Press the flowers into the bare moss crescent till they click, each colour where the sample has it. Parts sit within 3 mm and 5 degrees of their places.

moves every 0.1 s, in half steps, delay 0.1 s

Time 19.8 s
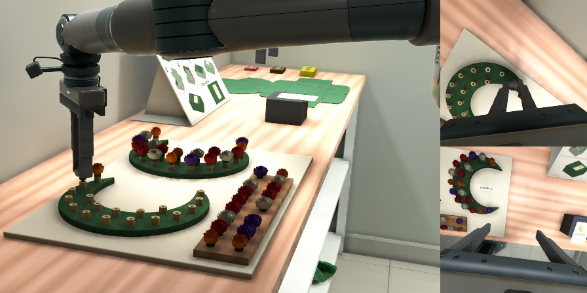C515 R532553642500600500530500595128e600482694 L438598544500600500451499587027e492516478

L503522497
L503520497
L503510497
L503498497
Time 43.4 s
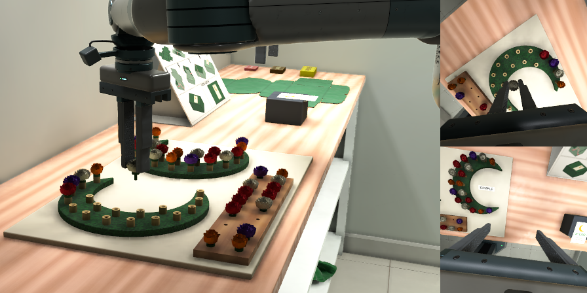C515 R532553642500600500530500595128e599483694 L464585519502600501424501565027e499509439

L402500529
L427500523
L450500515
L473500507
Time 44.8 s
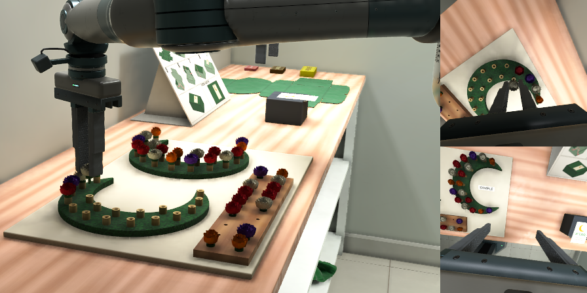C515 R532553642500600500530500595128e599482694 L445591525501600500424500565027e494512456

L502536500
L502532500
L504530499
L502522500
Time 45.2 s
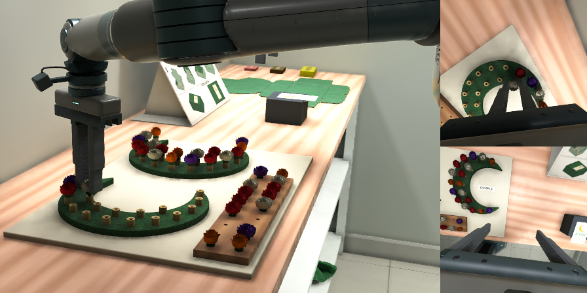C515 R532553642500600500530500595128e599482694 L445599525500600500424500565027e495515456

hold
L501508498500500500500
L503498497
L503494497
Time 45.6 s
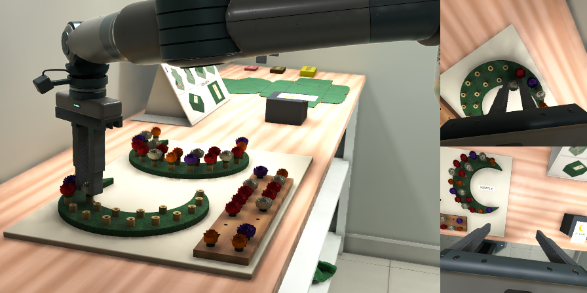C515 R533552642500600500530500595128e599482694 L445599525500600500424500565027e495516457

hold
hold
hold
hold
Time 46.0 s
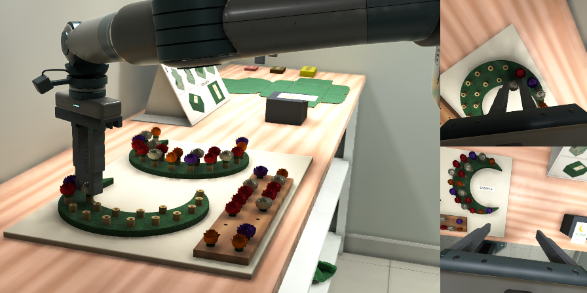C515 R532553642500600500530500595128e599482694 L445599525500600500424500565027e495516456

L502494500500500500512
hold
hold
hold
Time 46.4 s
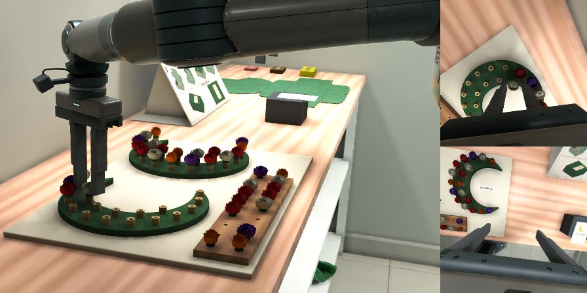C515 R532553642500600500530500595128e599482694 L445598525500600500424500565039e495515456

L501496498
L505480497
L514462497
L542452493
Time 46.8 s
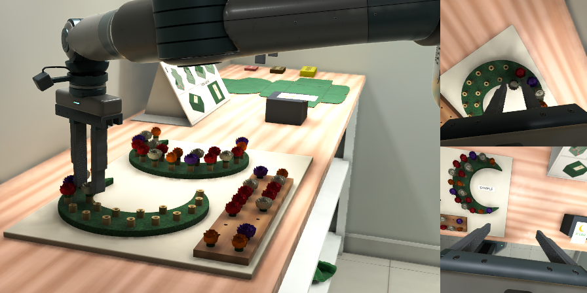C515 R532553642500600500530500595128e599482694 L445597525500600500424500565039e495515456

L574454489
L603468484
L623484481
L633496478e519492444
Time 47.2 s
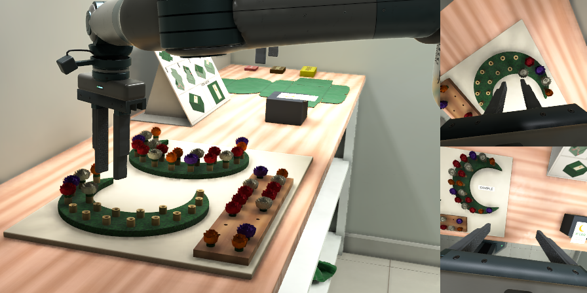C515 R532553642500600500530500595128e599482694 L458590523499600500424499565039e496511449

L637500477e520498447
L637500479e518498456
L637500479
L637500479
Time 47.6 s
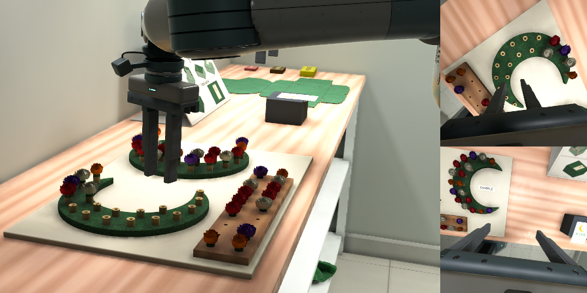C515 R532553642500600500530500595128e599482694 L481590520499600500424499565039e500510438

L635500480
L623506481
L607512483
L576522489
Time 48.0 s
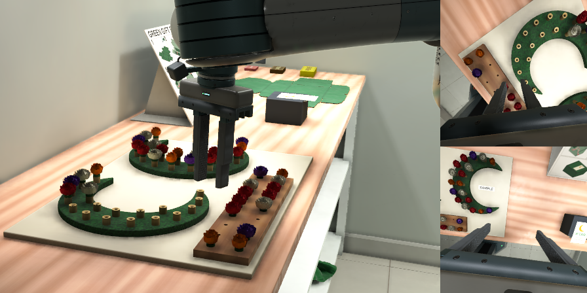C515 R532553642500600500530500595128e599483694 L503590516499600500424499565039e503511432

L547528492
L522522496
hold
L504502499
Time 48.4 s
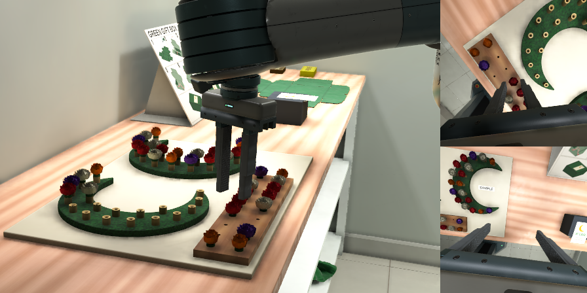C515 R532553642500600500530500595128e599483694 L511595515500600500424500565039e504515431

hold
hold
L502518500
L500536500e498512509
L501544498e500518506
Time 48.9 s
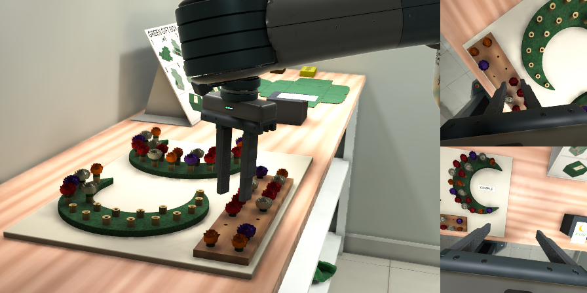C515 R532553642500600500530500595128e599483694 L511596515500600500424500565039e504516431

L501536498e500516508
L502520500500500500500e500514502
L502508500
hold
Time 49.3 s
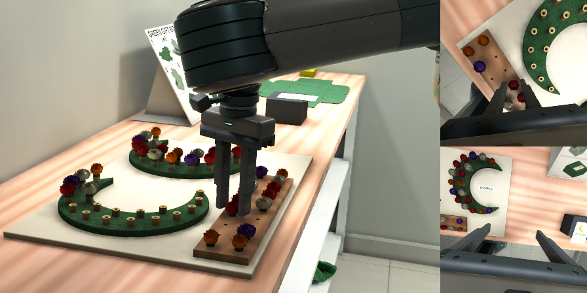C515 R532553642500600500530500595128e599482694 L511602515500600500424500565039e504518432

L501500498500500500461
hold
L502498500
hold
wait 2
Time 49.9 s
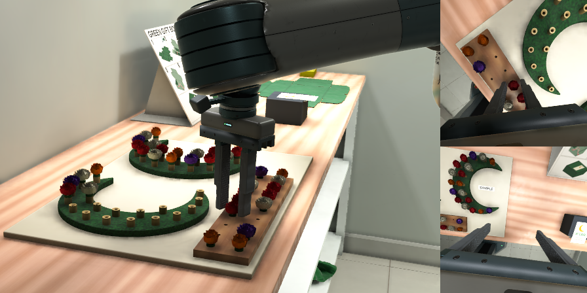C515 R532553642500600500530500595128e599482694 L511602515500600500424500565039e504519432

hold
hold
L501496498
L501482498
L501464498
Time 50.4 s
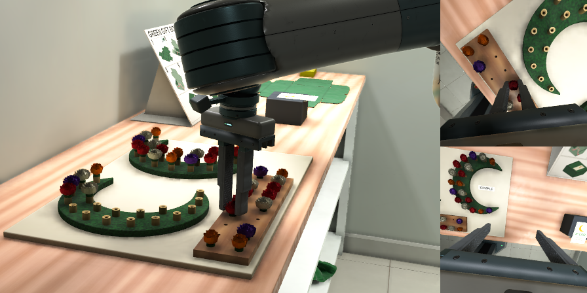C515 R532553642500600500530500595128e599482694 L511602515500600500424500565025e504519432

L502446500
L498436500500498500500
L479432499500492500500
L452436498500486500500
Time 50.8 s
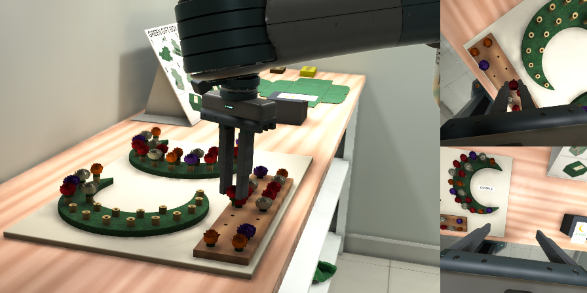C515 R532553642500600500530500595128e599482694 L510593515500600500423500564025e503515431

L420452496500480500500
L398470495500478500500e498478500
L383486493500476500500e496486507
L377494495500476502500e493490512
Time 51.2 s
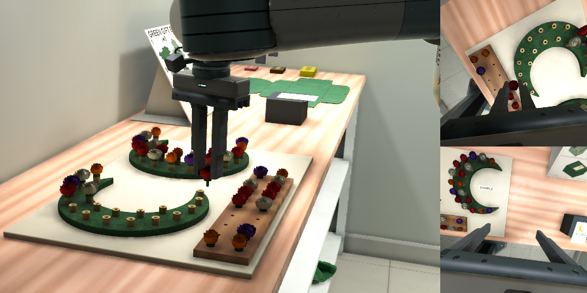C515 R532553642500600500530500595128e599482694 L496586515501600500416501555025e504510430

L377498495500478502500
L377498495499478502500
L377498495499478502500
L377498495500478502500
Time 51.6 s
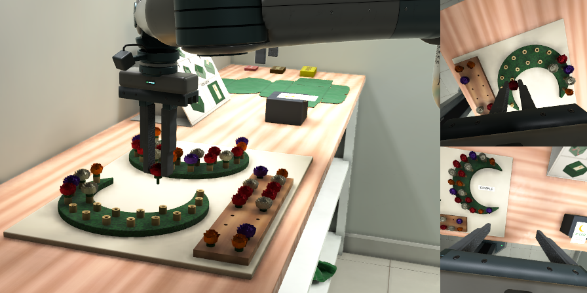C515 R532553642500600500530500595128e599483694 L475585514501600500410501543025e502508433

L379498494501478504500
L381498494501476504500
L391500495499476502500
L408500495499478502500
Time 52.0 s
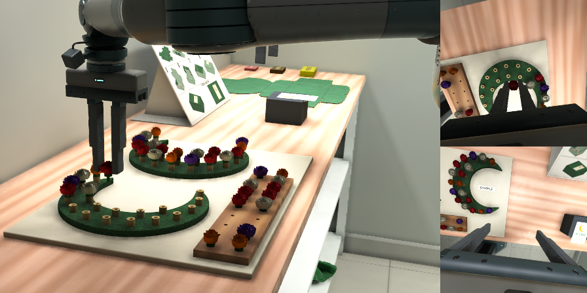C515 R532553642500600500530500595128e599483694 L453585513501600501405501530025e499509440

L431500497499480502500
L452498498499484502500
L475498498500490502500
hold
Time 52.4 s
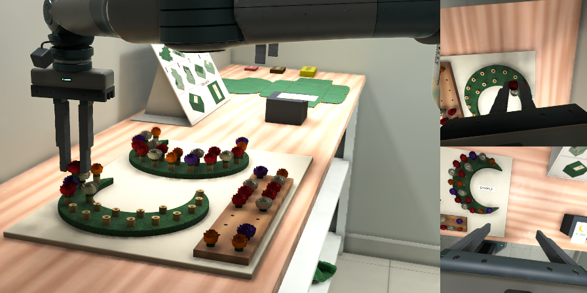C515 R532553642500600500530500595128e599483694 L441585513501600500402501519025e496509448

hold
hold
L502524500
L502546500e497518513
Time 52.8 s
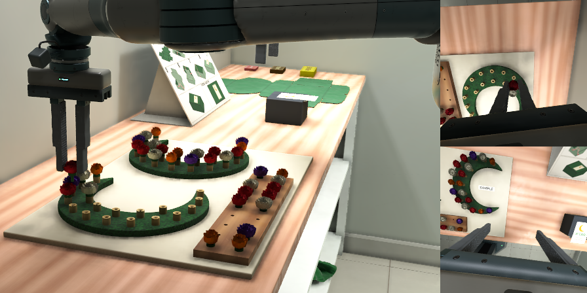C515 R532553642500600500530500595128e599483694 L440585513500600500402500518025e496509448

L502558500
L502552500
L501544498
L501536498
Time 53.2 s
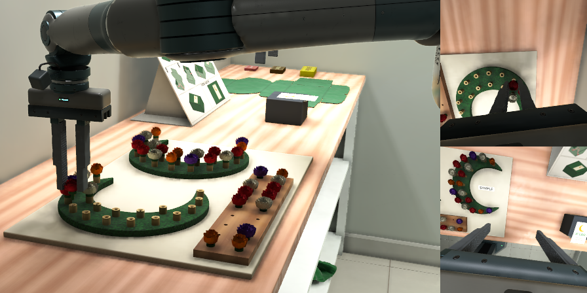C515 R532553642500600500530500595128e599482694 L440595513501600500402501518025e496513449

L502530500
L502530500
L502522500
hold
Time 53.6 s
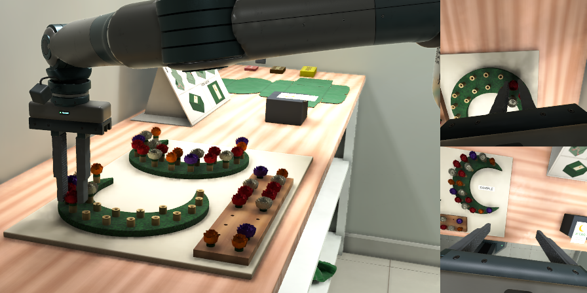C515 R532552642500600500530500595128e599482694 L440599513500600500402500518025e496516450

L501506498
L503496497
L503494497
hold
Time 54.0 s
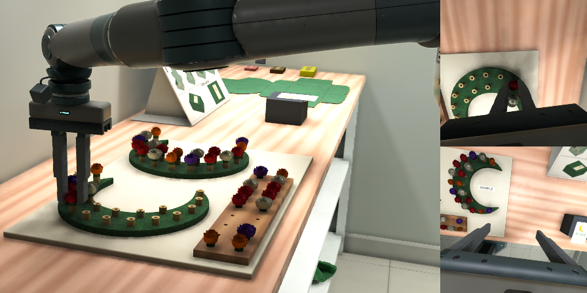C515 R532553642500600500530500595128e599483694 L440599513500600500402500518025e496516450

hold
hold
hold
hold
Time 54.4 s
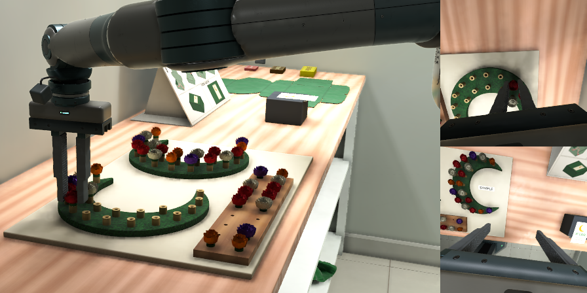C515 R532553642500600500530500595128e600482694 L440599513500600500402500518025e496516450

L502494500500500500515
hold
hold
hold
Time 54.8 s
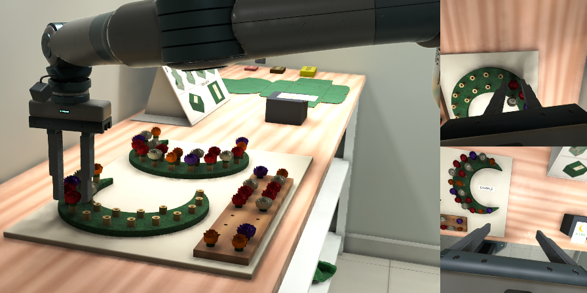C515 R532553642500600500530500595128e599482694 L440598513500600500402500518040e496515449

L502496500
L504480499
L511462501
L538452505500492500500
L569454511500482500500
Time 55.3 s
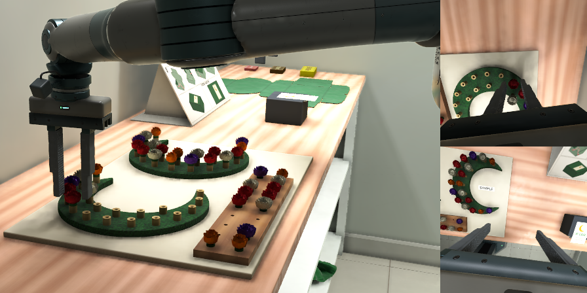C515 R532553642500600500530500595128e599482694 L441596513500600500402500518040e496514449

L599468516500474500500
L617482520500472500500
L627494519500470500500
L631498520500470498500
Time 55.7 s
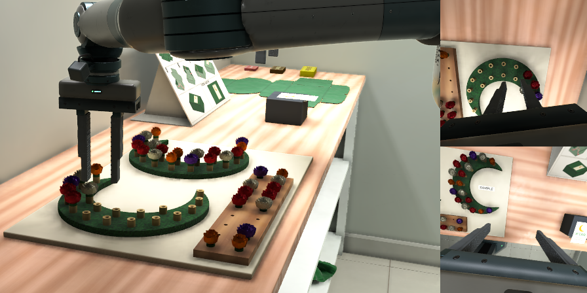C515 R532553642500600500530500595128e599482694 L455590516499600500400499505040e498511442

L631500520500470498500e508502482
L632500522500472498500e504502491
L632500522500472498500e501506498
L632500522501470498500e499506504
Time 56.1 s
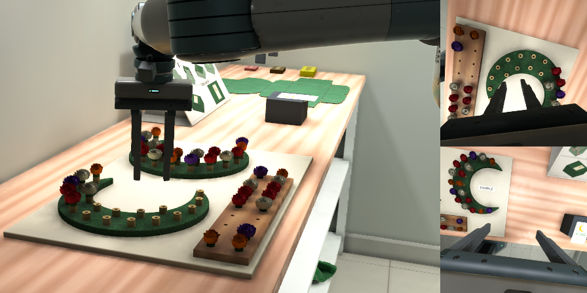C515 R532553642500600500530500595128e599482694 L477590519499600500401499488040e500511438

L632500522501470498500e497512511
L628502523501470498500e493512520
L617506520500470498500e491522523
L601514515500472498500e492526525
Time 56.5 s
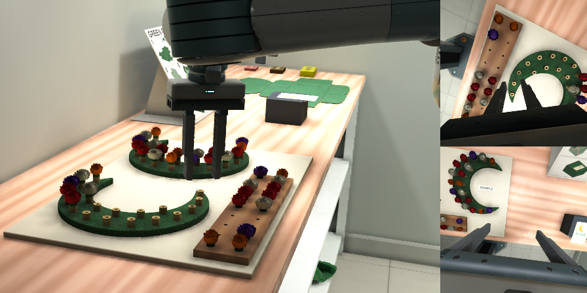C515 R532553642500600500530500595128e599483694 L499590523499600500404499470040e500512439

L571522511500474498500e494526524
L545528507501480498500
L521520503
L508510500500494500500
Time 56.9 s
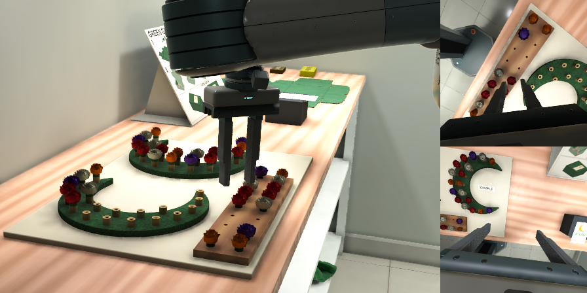C515 R532553642500600500530500595128e599483694 L513593526499600500410499456040e499517443

L504502499500498500500
hold
hold
L500516498
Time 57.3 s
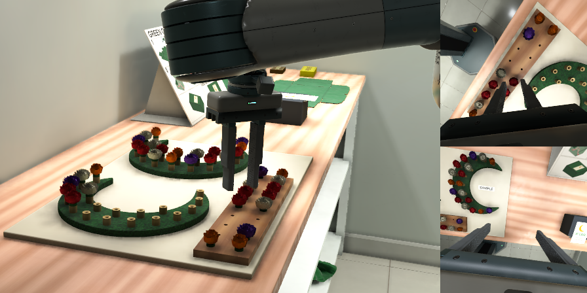C515 R532553642500600500530500595128e599483694 L514595526500600500411500453040e499518443

L500534498
L501542498
L501536498
L502522500
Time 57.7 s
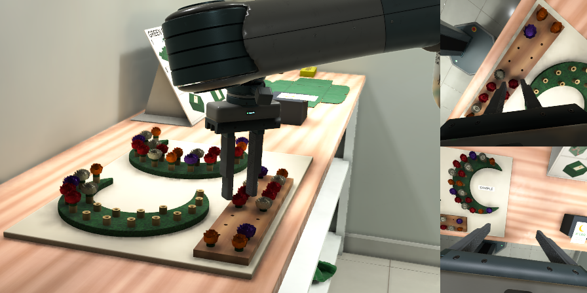C515 R532553642500600500530500595128e599483694 L514600526500600500411500453040e499521443

hold
hold
L501498498500500500460
hold
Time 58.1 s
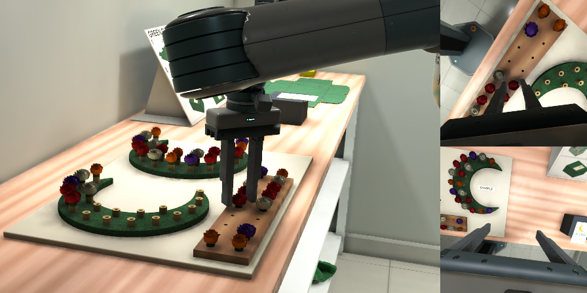C515 R532553642500600500530500595128e599483694 L514602526500600500411500454040e499522443

L501498498
hold
L502496500
L502482500
L502466500
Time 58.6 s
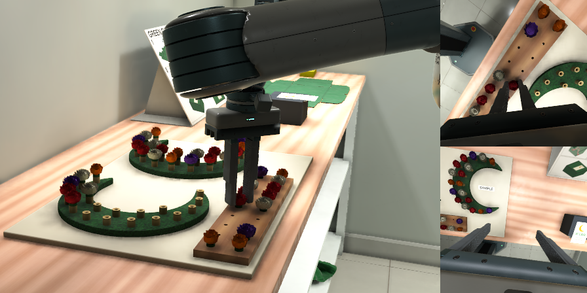C515 R532553642500600500530500595128e599483694 L514602526500600500411500453025e499522443

L501446498
L497436497500498500500
L476432494500488500500
L450436490500478500500e500452485
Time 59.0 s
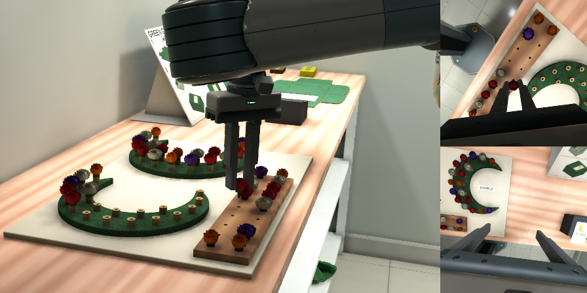C515 R532553642500600500530500595128e599483694 L513593526500600500412500453025e499518443

L415452485500470500500
L389470479500468500500
L374486477500466500500
L372494475500466500500
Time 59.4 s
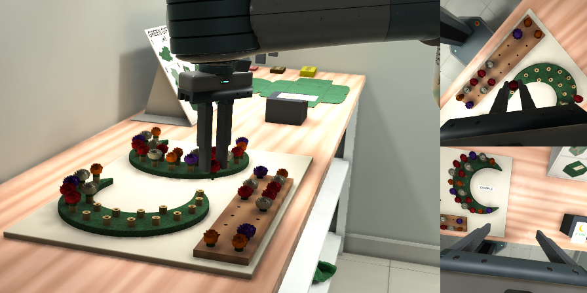C515 R532553642500600500530500595128e599483694 L498586523501600500421501439025e500511439

L369498474500466502500
L369500474499468502500
L370500476499468502500
L372498477499468504500e489494528
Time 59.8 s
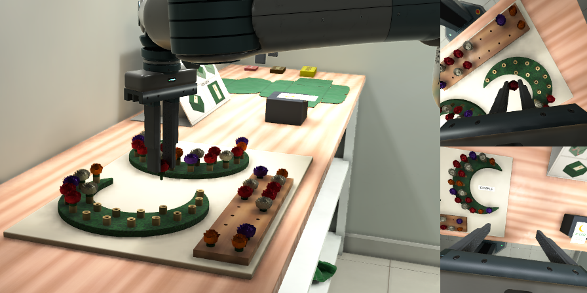C515 R532553642500600500530500595128e599483694 L475585519501600500435501424025e500511438

L385498478501466504500
L402498482501468504500
L426500486500472502500
L448500491499476502500
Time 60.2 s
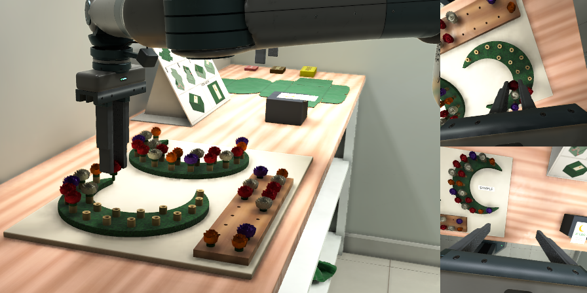C515 R532553642500600500530500595128e599482694 L456585516501600500451501413025e499510441

L472498495
hold
hold
hold
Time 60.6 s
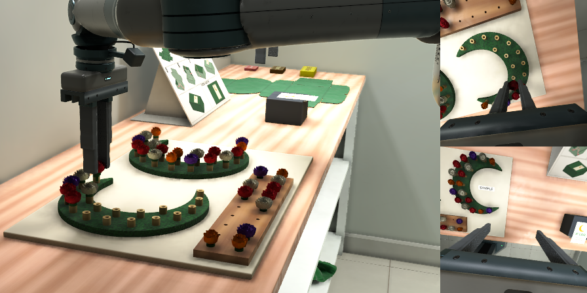C515 R532553642500600500530500595128e599482694 L451585515500600500459500409025e498510444

L502524500
L502546500
L502560500
L501552498
L503544497
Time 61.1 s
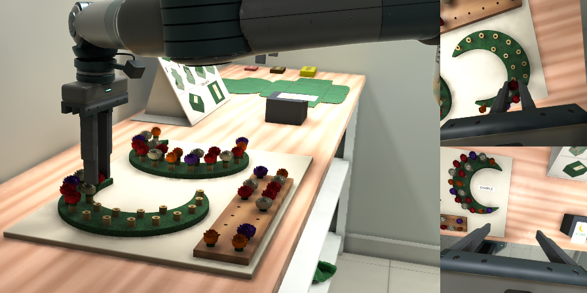C515 R532553642500600500530500595128e599482694 L451591515500600500459500409025e498514445

L504536499
L502532500
L502530500
L502522500
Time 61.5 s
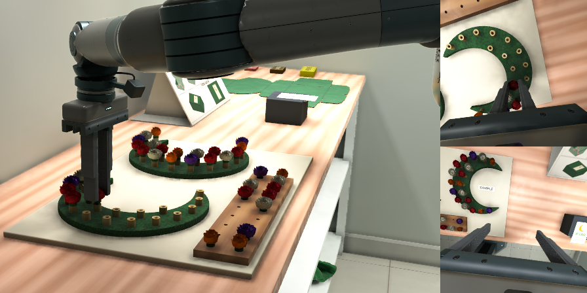C515 R532553642500600500530500595128e599482694 L451599515500600500458500409025e498517445

hold
L501508498
L501498498
L503494497
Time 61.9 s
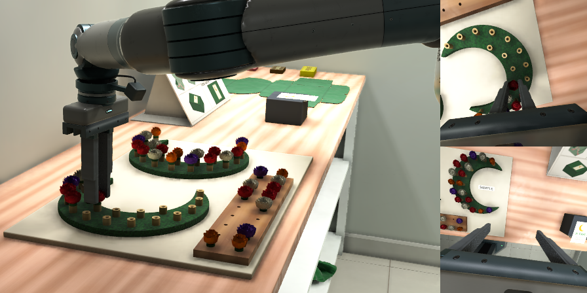C515 R533553642500600500530500595128e599482694 L451599515499600500459499409025e498518446

hold
hold
hold
L502494500502498500515
